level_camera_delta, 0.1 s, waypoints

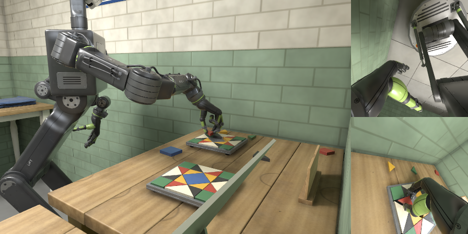R 145 267 996, 0 100 0, 99 0 17, 17, tips 15 31 125, 23 62 125, 6 63 125, -10 43 56, -22 42 51. L -494 380 1253, -83 46 -30, -35 -87 -36, 96, tips 15 12 123, 21 -106 124, 4 -106 125, -13 -107 122, -28 -104 102. Base. Camera 1135, 0 21 98, 100 0 0

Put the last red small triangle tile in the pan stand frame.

R498506500500503500485t500512497i500497499m500493497r500500500l501499500 L500500500500500499500 B500500500
